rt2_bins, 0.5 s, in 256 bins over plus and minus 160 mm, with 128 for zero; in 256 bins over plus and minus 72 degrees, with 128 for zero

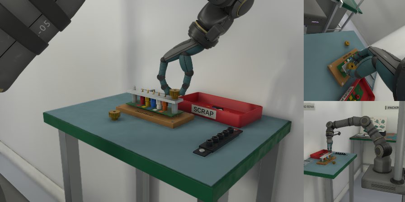R 491 18 73, 0 0 -100, -25 97 0, 19, tips 13 23 104, 20 54 105, 6 55 105. Base. Camera 39 -319 206, 72 64 -27, 67 -74 0

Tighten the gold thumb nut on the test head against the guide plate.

0 128 128 128 128 128 61 242 128 129 128 128 127 128 127 126 128 128 128 128
